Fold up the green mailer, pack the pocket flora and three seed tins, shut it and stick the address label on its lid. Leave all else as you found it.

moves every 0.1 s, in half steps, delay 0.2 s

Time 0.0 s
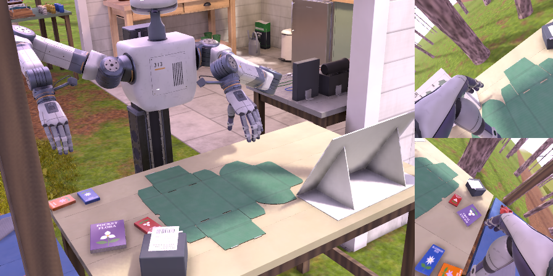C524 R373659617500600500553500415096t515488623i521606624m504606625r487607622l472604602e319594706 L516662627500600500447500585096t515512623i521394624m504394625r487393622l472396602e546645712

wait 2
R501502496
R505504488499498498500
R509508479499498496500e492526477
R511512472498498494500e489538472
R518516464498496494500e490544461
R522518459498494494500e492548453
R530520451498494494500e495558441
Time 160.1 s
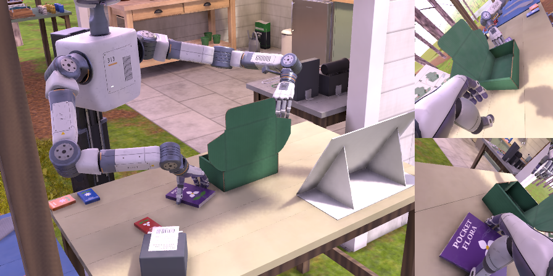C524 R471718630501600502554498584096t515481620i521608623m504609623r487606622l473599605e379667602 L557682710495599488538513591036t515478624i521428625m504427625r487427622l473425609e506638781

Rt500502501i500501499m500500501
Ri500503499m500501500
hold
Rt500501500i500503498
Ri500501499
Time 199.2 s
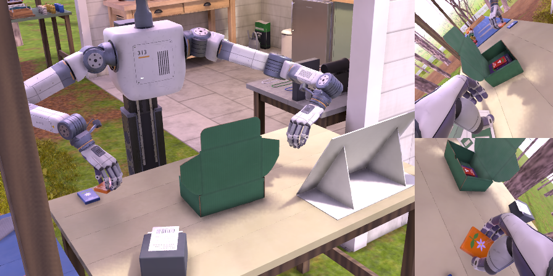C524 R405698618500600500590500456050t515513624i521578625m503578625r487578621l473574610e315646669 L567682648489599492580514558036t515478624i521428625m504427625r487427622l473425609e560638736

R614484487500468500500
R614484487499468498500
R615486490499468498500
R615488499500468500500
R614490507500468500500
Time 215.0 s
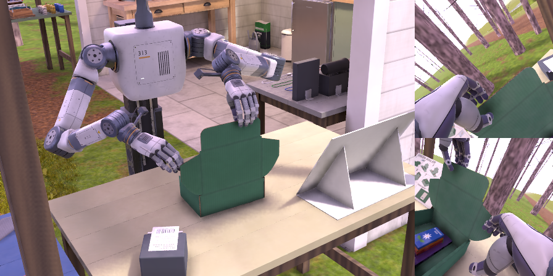C524 R460676603549587501566463435074t515502624i521592626m504592626r487592621l473590609e357677659 L515647611510594468472534590028t515474624i521432625m504432626r487431622l473429609e550632714

R491494480527518476500
R491492480527518476500
R491494480527516476500
R491494482527516476500
R491494482527516476500
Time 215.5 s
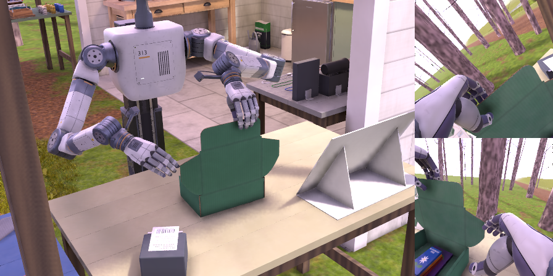C524 R458674598565575510550468420074t515502624i521592626m504592626r487592621l473590609e358681663 L515648611510594467472534590028t515474624i521432625m504432626r487431622l473429609e550633714

R491494482525516477500
R491494482525518477500
R493494481525518477500
R493494483527516476500
R491494482527516476500
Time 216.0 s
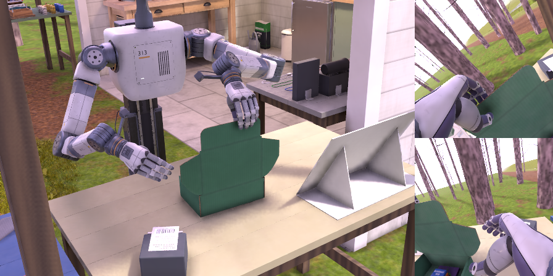C524 R456672594581556515532479407074t515502624i521592626m504592626r487592621l473590609e360685667 L515648611510594467472534590028t515474624i521432625m504432626r487431622l473429609e550633714

R492494484525516477500
R494494485522514480500
R495496489517512485500
R498498492510506491500
hold
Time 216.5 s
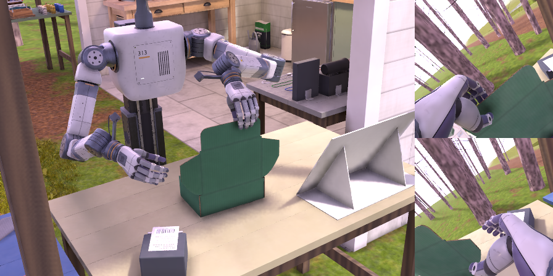C524 R455669589593534513515497401074t515502624i521592626m504592626r487592621l473590609e364688670 L515648611510594467472534590028t515474624i521432625m504432626r487431622l473429609e550633714

hold
hold
Rt500506500i500495500m500494500r500494500l500496500 Lt500495500i500503500m500506499r500506500l500505500
Rt500512500i500489500m500488500r500488500l500489500
Rt500512500i500489500m500488500r500488500 Li500503500m500505500r500506500l500505500
Rt500511500i500489500m500488500r500488500l499494499 Lt500496500i500503500m500504500r500506500l500506500
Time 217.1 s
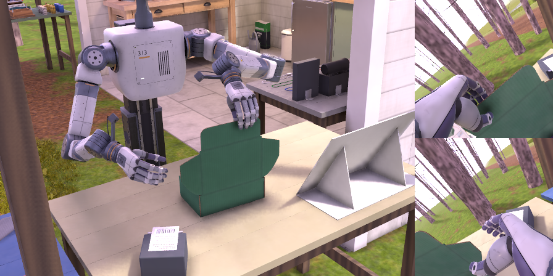C524 R454669588594531512513500401068t515505624i521589626m504589626r487588621l473586610e365689671 L515648611510594467472534590023t515472624i521433625m504435625r487434622l472432609e550633714

Rt500510500i500488500m500487500r500488500l499492499 Li500503500m500504500r500506500l500506500
Rt500509500i500489500m500494500r500495500l500496500 Lt500496500i500504500m500505500r500506500l500506500
Rt500503500i500494500m500494500r500495500l500496500 Lt500496500i500504500m500505500r500506500l500506500
Rt500503500i500497500l500497500 Lt500496500i500504500m500505500r500506500l500506500
Rt500501499i500498499m500498499l500497500 Lt500496500i500504500m500505500l500505500
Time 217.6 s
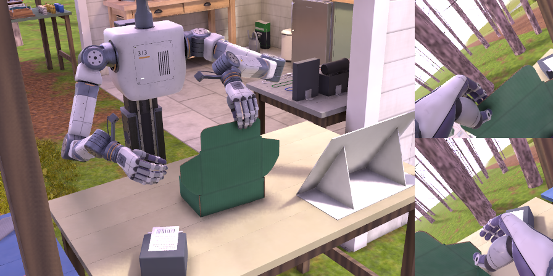C524 R454669588594531512513500401034t515522625i521570626m504571626r487572621l472574609e365689671 L515648611510594467472534590012t515466624i521438625m504442625r487443622l472441610e550633714

Rt500507499i500496499m500498499 Lt500496500i500504500m500505500
Rt500502500i500499500m500499500 Lt500495500i500504500m500504500
Rt500505500i500498500m500498500 Lt500501500i500504500m500501500
Rt499499500i500502500m500501500 Li500504500
Ri500502500 Lt500495499i500501500m500502499r500503500l500503500
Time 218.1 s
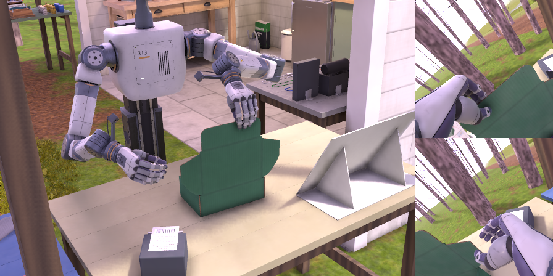C524 R454669588594531512513500401025t516527624i521566625m504568625r487569621l472571609e365689671 L515648611510594467472534590002t515462625i521444625m504448626r487448622l472447610e550633714

Lt501488497i500502499m500504499
Lt501483495i499504498m501504498
Lt501484494i499506497m501505497r501504498l501502499
Lt501484494i500507497m501506497
Ll501502499
Li500506498
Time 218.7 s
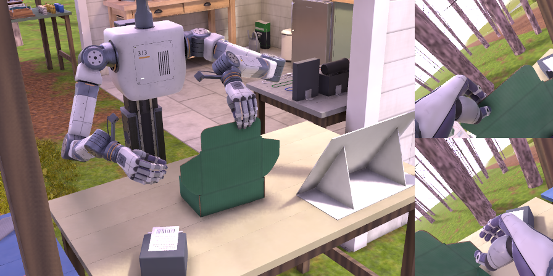C524 R454669588594531512513500401028t515526624i521568625m504569625r487569621l472571609e365689671 L515648611510594467473534590000t515461625i521445625m504448626r487450623l472449610e550633714

Lm500505498
L500500500
L501500502498498499500
L496504509489498497500
L491506519478500493500
R501500502 L486512526471502491500
L485516531464500491500e513540542
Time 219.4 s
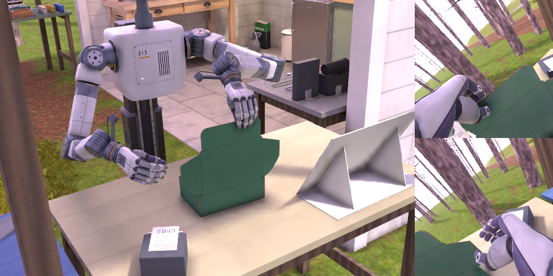C524 R454669588594531512513500401028t515526624i521568625m504569625r487569621l472571609e365689671 L515648611511593465473537589000t515461624i521446625m504449626r487450622l472449609e551634716

L485522529462500489500
L486528526462500489500
L487536522462500489500
L491542519464500491500
L493548514464498491500t501486495i499508497m500506496l503503499e487564538
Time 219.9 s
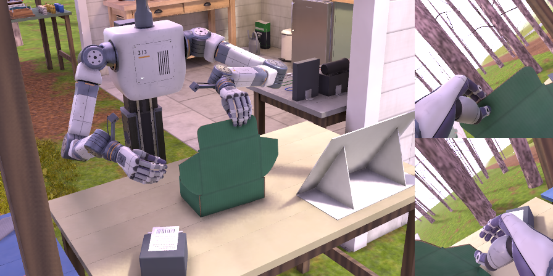C524 R454669589594531512513499401028t515526624i521568625m504569625r487569621l472571609e365689671 L512649618518577439478564574000t515460624i521445625m504448626r487450622l472448610e554644726

L494552510464498491500t501486495i499508497m500506497r501504498l501503499e482564536
L497556505464498491500e478564533
L499556502463500491500e475562529
L499550502463500491500
L499546502463500491500t502485495i500506498r501504498
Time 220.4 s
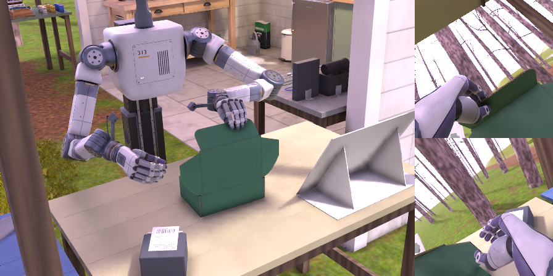C524 R454669589594531512513499401028t515526624i521568625m504569625r487569621l472571609e365689671 L510653622524554419485584552000t515458624i521444625m503447626r487448623l472448610e551658735

L500544500463500491500
L501544496464500491500
L503540495469500492500i499504499r501504498l500499500
L501534496476500494500
L501524496487502497500
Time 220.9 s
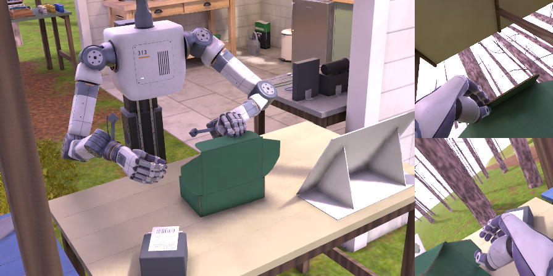C524 R454669589594531512513499401028t515526624i521568625m504569625r487569621l472571609e365689671 L510662622528522407494598521000t515460625i521446625m503446626r487447623l472450609e544670738

hold
hold
L499510498503500503500
hold
hold
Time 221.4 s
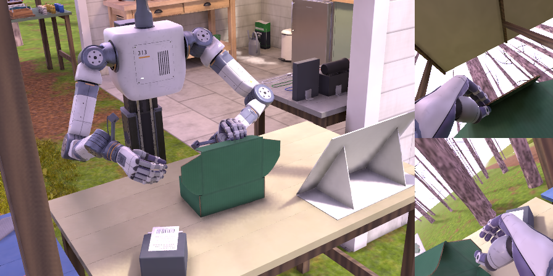C524 R454669589594531512513499401028t515526624i521568625m504569625r487569621l472571609e365689671 L510665622528505404499600505000t514460625i520446625m503445627r487446623l472449609e541672737

hold
Lt503484494i500504498m502510496r501505498l499499500
R501502498
R501502496
Ll501501500
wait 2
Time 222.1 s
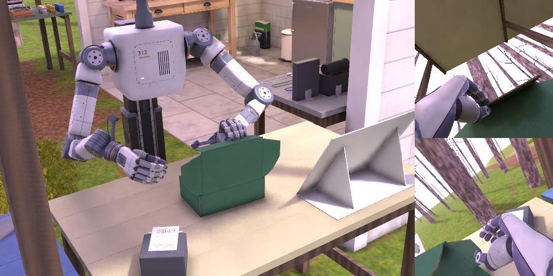C524 R454669588594531512513499401028t515526624i521568625m504569625r487569621l472571609e366689671 L510665622529506404499600505000t515460625i521446625m505445627r487446623l471448609e541672737

L501502498500500500500
hold
hold
hold
L502500499500500500500t503483493i500503499m500509496r500504498
hold
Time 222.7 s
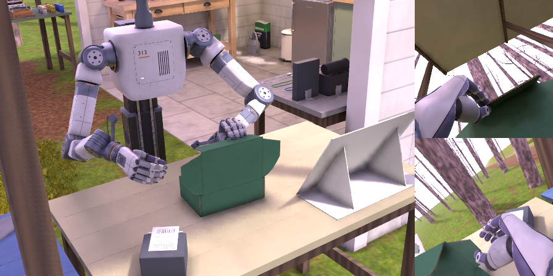C524 R454669588594531512513499401028t515526624i521568625m504569625r487569621l472571609e366689671 L510665622529505405500600505000t515460625i521446625m505446627r487446623l472448609e541672737

L501502498
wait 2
Lt501492497i500502499m500505498r500502499
Lt499500500i500501500m500501500r500501500
Lt500502500i500498500m500498500r500498500l500498500
Lt500504500i500495500m500496500r500496500l500497500
Lt500510500i500489500m500491500r500487501l500486500
Lt500513500i500484500m500486499r501482500l500481500
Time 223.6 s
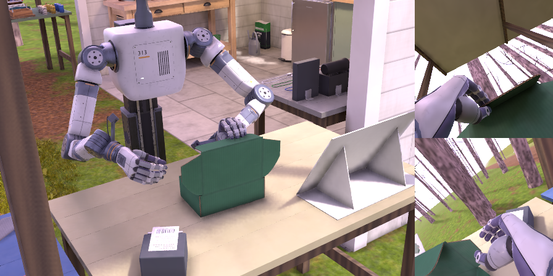C524 R454669588594531512513499401028t515526624i521568625m504569625r487569621l472571609e366689671 L510664622529504405500600504002t515461625i521445625m504445627r487445622l472448609e541672737

Li500489500m500486497r501489498l501484499
Li500494500m500491497r501497498l501492499
L500502500i500498500l500499500
Lm500502500r500503500
Lm500505501
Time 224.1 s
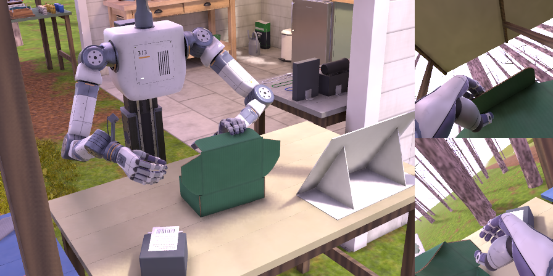C524 R454669588594531512513500401028t515526624i521568625m504569625r487569621l472571609e366689671 L510665622529504405500600505032t515474624i521428625m504427624r488429621l473428609e541672737

Li500502500m500505501l500501500
L497500511503502505500r500504500
L488500534507504511500i500504500m500504500
L490498556508506516500
L501492566508508523500
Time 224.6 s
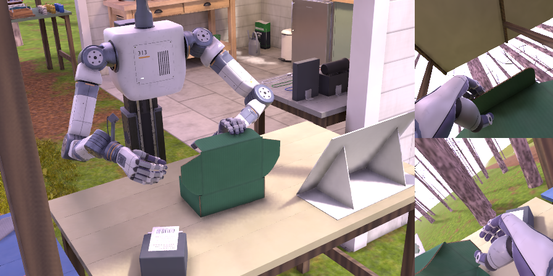C524 R454669588594531512513500401028t515526624i521568625m504569625r487569621l472571609e366689671 L510665622529505404499600505032t515475624i521428625m504430625r487430622l473429609e541672738

L522488558511512532500i500501500
L543492545515516542500
L560498532517516547500e546454558
L567500526519518549500m500499500
L568500523519518549500
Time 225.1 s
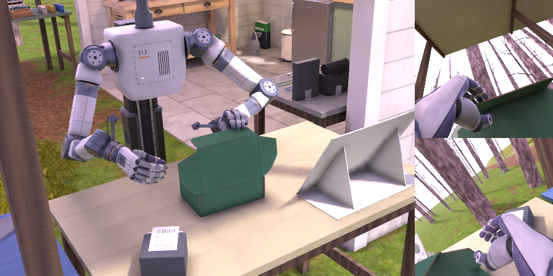C524 R454669588594531512513500401028t515526624i521568625m504569625r487569621l472571609e366689671 L511663635519518404480597514029t515475624i521431625m504432625r487432622l473429609e548669752

L568502523519518549500r500499500
L568502522518516551500
L566502516518516551500
L567504509520518551500r500499500
L567508503519518549500
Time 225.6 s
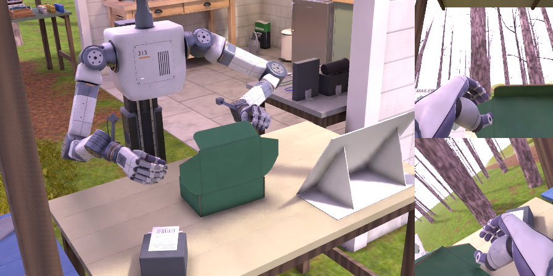C524 R454669588594531512513500401028t515526624i521568625m504569625r487569621l472571609e366689671 L528664642489538408443573537029t515475624i521431625m504431625r487432622l473429609e559655767

L565510497519516547500
L564512491519516549500e505478513
L563514488519518549500e506480500
L560514484519518549500e510474485
L554512484516516543500
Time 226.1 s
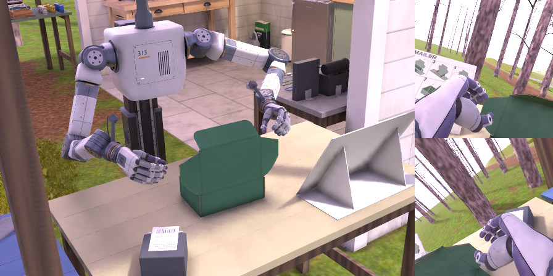C524 R454669588594531512513500401028t515526624i521568625m504569625r487569621l472571609e366689671 L543667643458541419426535557029t515475624i521431625m504431625r487431622l473429609e562644775

L544508486512512536500
L529506492509508525500
L514502496
hold
L500500500502500499500
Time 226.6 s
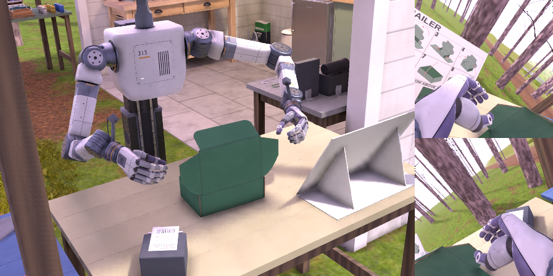C524 R454669588594531512513500401028t515526624i521568625m504569625r487569621l472571609e366689671 L554669640436532430427503568029t515475624i521431625m504431625r487431622l473429609e565637770

hold
hold
hold
hold
hold
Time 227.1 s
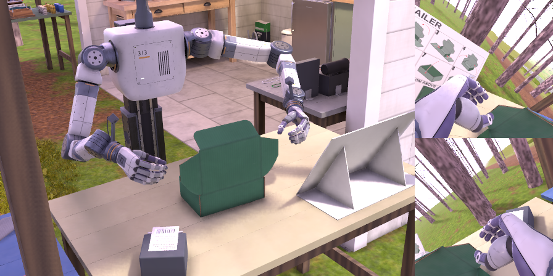C524 R454669588594531512513500401028t515526624i521568625m504569625r487569621l472571609e366689671 L555669640434531431428500569029t515475624i521431625m504431625r487431622l473429609e565635769

hold
hold
Le497512503
hold
hold
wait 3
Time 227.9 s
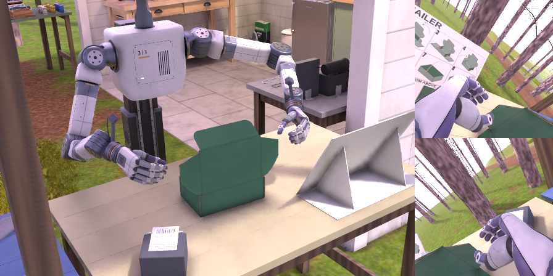C524 R454669588594531512513500401028t515526624i521568625m504569625r487569621l472571609e366689671 L555669640434531431428500569029t515475624i521431625m504431625r487431622l473429609e565637769

L499498498498498501500
L500494494496498499500
L501490487495496497500
L502486483493494498500
L501482479491492498500
L503484481491492496500
L505484478493490496500e493524489
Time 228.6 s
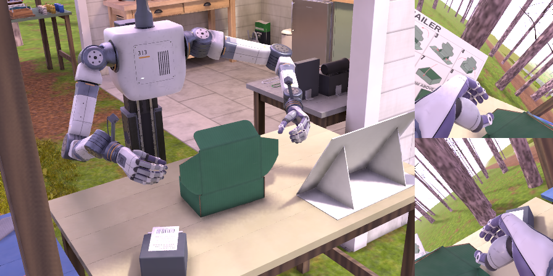C524 R454669588594531512513500401028t515526624i521568625m504569625r487569621l472571609e366689671 L556668638436530429426503567029t515475624i521431625m504431625r487431622l473429609e565639768

L507490480495488497500e493526487
L507494480498488499500e489534488
L508500481501490498500e487538489
L507504486504492499500e485540491
L502510491506494500500e484540494
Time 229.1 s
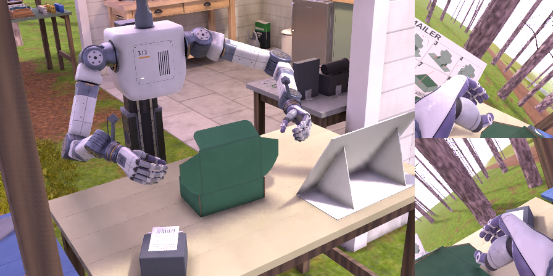C524 R454669588594531512513500401028t515526624i521568625m504569625r487569621l472571609e366689671 L557664632444527422420509560029t515475624i521431625m504431625r487431622l473429609e563645766

L497514495508496500500e480542495
L494516500509500502500e481540497
L490518503509504502500e479540499
L487516505507508502500e479538499
L486514508505510503500e480534501
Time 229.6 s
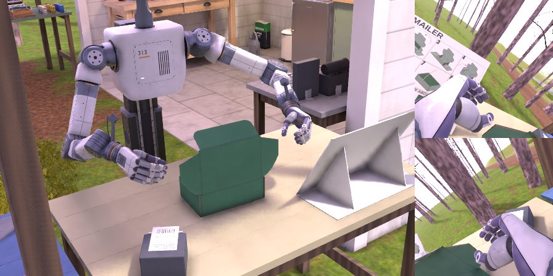C524 R454669588594531512513500401028t515526624i521568625m504569625r487569621l472571609e366689671 L557666630447531421418505557029t515475624i521431625m504431625r487431622l473429609e559655764

L482512509503512503500e482532503
L482508511501512504500e484528502
L484504510501512502500e485524504
L486502510499510502500e486518504
L489500507498508501500e490514503
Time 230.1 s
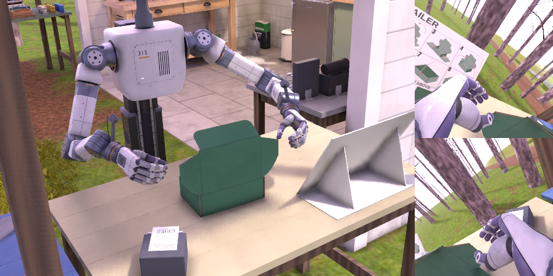C524 R454669588594531512513500401028t515526624i521568625m504569625r487569621l472571609e366689671 L553670632440532427423500564029t515475624i521431625m504431625r487431622l473429609e554664765

L493500506498506501500e492510502
hold
hold
hold
hold
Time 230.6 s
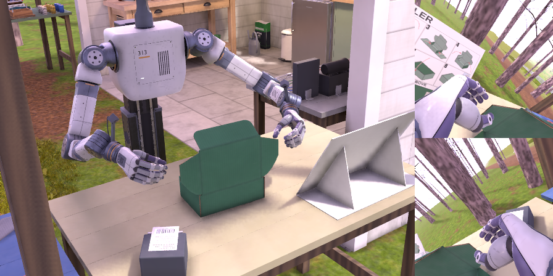C524 R454669588594531512513500401028t515526624i521568625m504569625r487569621l472571609e366689671 L551670634435531431427500568029t515475624i521431625m504431625r487431622l473429609e551667765

R526502504500502500500 L482502488
R552506507 L466504474
R565508510 L458506466
R561508511 L464506466
R553504513 L476504479
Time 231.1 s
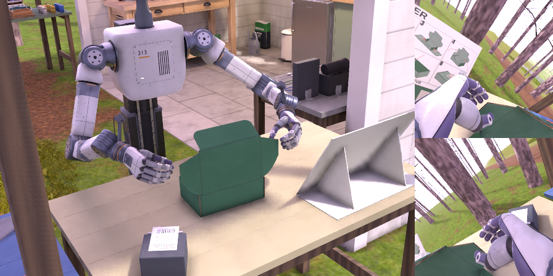C524 R461670589594531512512500401028t515526624i521568625m504569625r487569621l472571609e369689671 L546670631435531431427500569029t515475624i521431625m504431625r487431622l473429609e550668763

R547504513
R529504509
hold
R500500500 L500500500
hold
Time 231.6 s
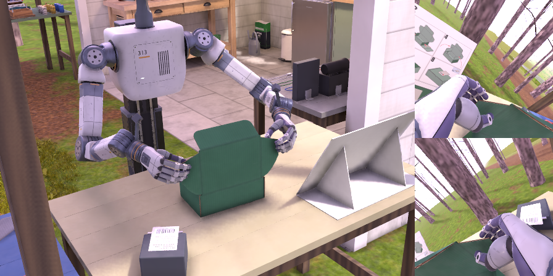C524 R472671591594531511512500401028t515526624i521568625m504569625r487569621l472571609e378691671 L543671627435531431427500568029t515475624i521431625m504431625r487431622l473429609e548671759

Rt500504500i500496500m500496500r500495500l500495500 Lt500495500i500504500m500505500r500505500l500505500
hold
Ri500496500m500495500r500495500l500495500 Lt500495500i500504500m500505500r500506500l500505500
Rt500503500i500496500m500495500r500495500l500495500 Lt500495500i500504500m500506500r500506500l500505500
Ri500496500m500495500r500495500l500495500 Lt500496500i500504500m500505500r500506500l500505500
